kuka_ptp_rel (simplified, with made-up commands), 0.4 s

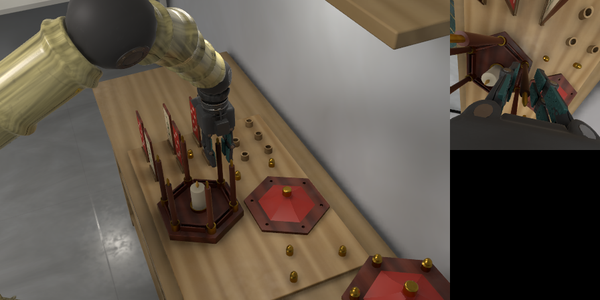R joints 125 21 30 98 -52 -48 -33, 779 -164 152, 0 -1 -100, 97 -24 0, 32. Torso joints 642. Base. Camera 274 -974 974, 41 64 -65, 81 -58 -5

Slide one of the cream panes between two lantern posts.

PTP_REL {A1 2.72, A2 0.50, A3 0.62, A4 0.27, A5 1.67, A6 -2.51, A7 -1.00}
